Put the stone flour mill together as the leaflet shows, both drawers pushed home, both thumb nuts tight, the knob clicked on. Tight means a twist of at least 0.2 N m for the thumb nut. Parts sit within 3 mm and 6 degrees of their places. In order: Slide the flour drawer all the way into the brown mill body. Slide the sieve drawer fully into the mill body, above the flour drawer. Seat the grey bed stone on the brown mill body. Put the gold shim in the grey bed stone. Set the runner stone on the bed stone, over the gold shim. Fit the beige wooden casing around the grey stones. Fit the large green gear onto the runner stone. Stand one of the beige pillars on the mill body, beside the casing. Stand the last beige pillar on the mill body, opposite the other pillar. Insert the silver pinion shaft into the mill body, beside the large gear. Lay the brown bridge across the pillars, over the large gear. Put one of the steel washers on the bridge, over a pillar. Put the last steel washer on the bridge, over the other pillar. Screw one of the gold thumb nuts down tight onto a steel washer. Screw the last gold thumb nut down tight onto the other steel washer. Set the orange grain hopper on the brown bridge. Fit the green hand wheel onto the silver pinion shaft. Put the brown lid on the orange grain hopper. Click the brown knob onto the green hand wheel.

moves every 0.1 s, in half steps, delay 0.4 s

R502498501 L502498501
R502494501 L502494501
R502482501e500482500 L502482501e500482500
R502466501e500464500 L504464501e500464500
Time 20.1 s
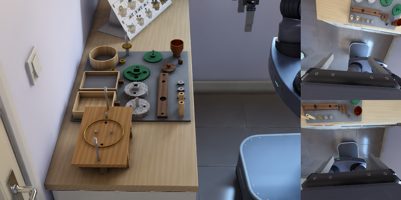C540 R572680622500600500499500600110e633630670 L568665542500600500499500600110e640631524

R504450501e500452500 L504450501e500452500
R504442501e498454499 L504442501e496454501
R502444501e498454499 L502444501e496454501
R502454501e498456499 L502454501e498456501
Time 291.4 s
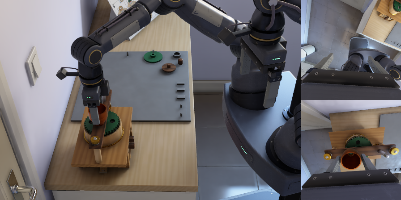C540 R452713490501600500505500600066e508642543 L553644431500600500475500597110e625614419

R522438571500512500500
R528466596500516500500
R532494608500518500470e542464582
R533510612500518500500
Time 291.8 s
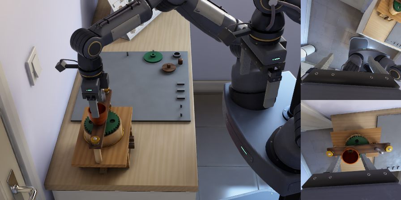C540 R453704491500600500506500600066e510639543 L553644431500600500475500597110e625614419

R531520607500518500500
R532524608500518500500
R533530606500518500500
R532532603500518500500
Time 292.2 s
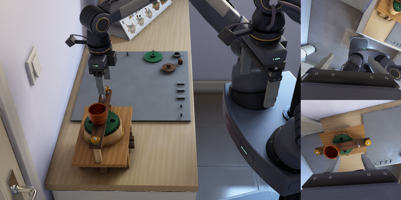C540 R458699510500600500517500599065e518630556 L553643431500600500475500597110e625614419

R532534603501518498500
R532534603501518498500
R531538605502518501500
R532540603502518501500
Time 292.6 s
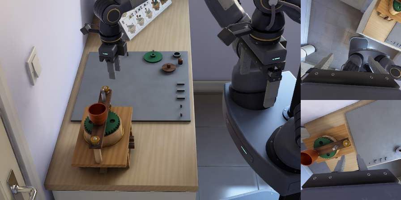C540 R464705532500600500529500596036e528625569 L553643431500600500475500597110e625614419

R532540602500516500500
R532542603500516500500
R532542603500514500500e521504529
R529542598500514500500e516506530
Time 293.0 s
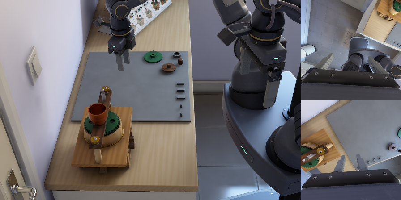C540 R470712553500600500541500591036e537622577 L553643432500600500475500597110e625614419

R531544599500514500500
R529544598502514501500
R530544601502514501500
R531544599502514501500
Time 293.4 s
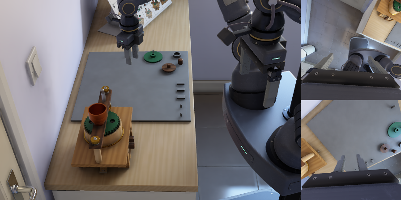C540 R476721575500600500551500586036e542622582 L553643431500600500475500597110e625614419

R531546597500514500500
R530548597500514500500
R529548598500514500500
R531548599502514501500
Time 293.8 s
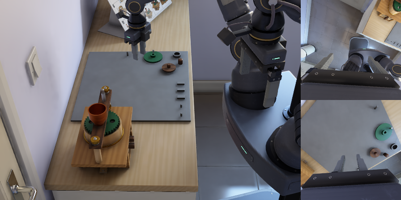C540 R481730592500600500558500581036e544624587 L553643432500600500475500597110e625614419

R530548597501514502500
R529546592502514501500e501542546
R526542581500512500500e502542542
R519532562
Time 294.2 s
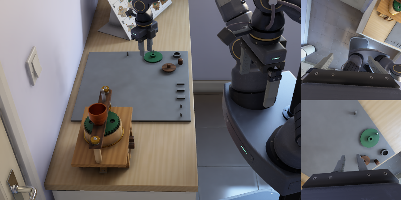C540 R487740613501600500566500575036e543629594 L553643432500600500475500597110e625614419

R512518537
R506506516
hold
hold
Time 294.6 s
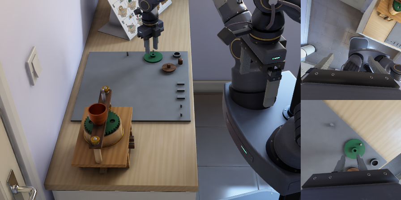C540 R493749632501600500573500568036e542638603 L553643432500600500475500597110e625614419

hold
hold
hold
R501496496
hold
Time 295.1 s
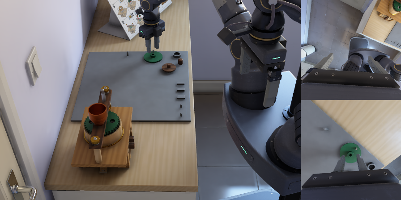C540 R494752637500600500573500568036e542640605 L553643432500600500475500597110e625614419

R503498497
hold
R502498499
R502500499
R502516499
R503534497500502500500
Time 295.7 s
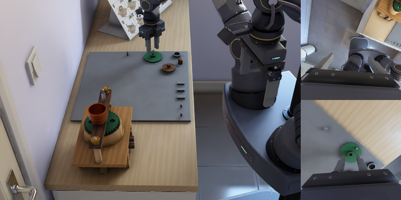C540 R494752636500600500573500568036e542640605 L553643432500600500475500597110e625614419

R503538497
R501528498
R502516499
hold
hold
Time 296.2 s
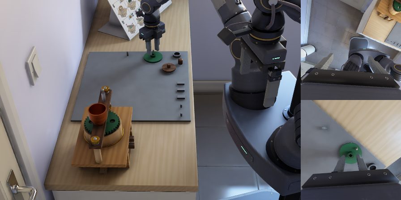C540 R494754636500600500573500568036e541642606 L553643432500600500475500597110e625614419

hold
R501498498502500501464
hold
hold
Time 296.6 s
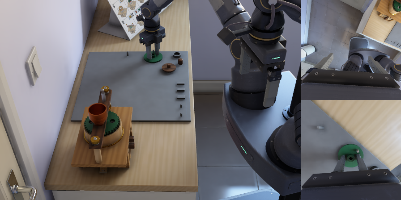C540 R494760636500600500574500567036e540644607 L553643432500600500475500597110e625614419

hold
hold
hold
R502496499
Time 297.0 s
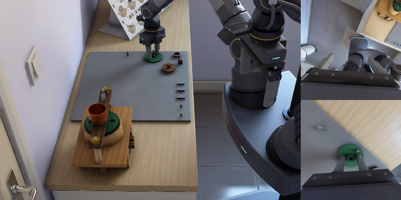C540 R494760636500600501574499567030e540644607 L553643432500600500475500597110e625614419

R502490499
R501478496
R495458482
R487442461
R480430435
R476430420
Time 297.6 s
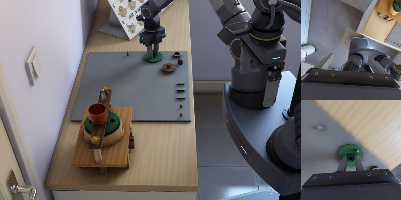C540 R494759636500600501574499567023e540644606 L553643432500600500475500597110e625614419

R473432410
R473436410
R471438408
R470440405
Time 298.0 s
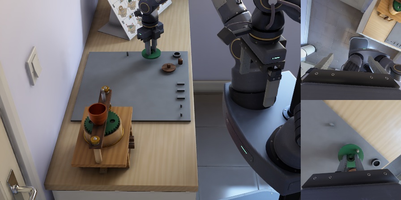C540 R492749629500600501574499567023e541636601 L553643432500600500475500597110e625614419

R470444403e508476473
R470446405e505482476
R469446403498498501500
R469448403
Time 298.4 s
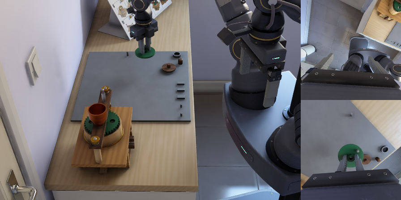C540 R486738613500600501574499567023e543627591 L553643432500600500475500597110e625614419

R467448400
R469452403
R469454401
R469456403
